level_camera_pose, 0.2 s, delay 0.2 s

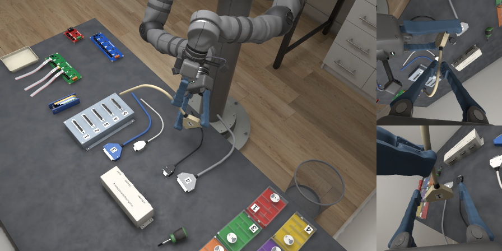R 83 934 665, -14 34 -93, -66 67 34, 105. L 34 854 696, -23 95 -23, -18 -28 -94, 7. Camera 1073, 6 82 58, 100 -8 0
R521733416486534407434567534105 L509713424477595477482472406007

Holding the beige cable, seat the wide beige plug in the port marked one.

R521733416486534407434567534065 L509713424477595477482472406000
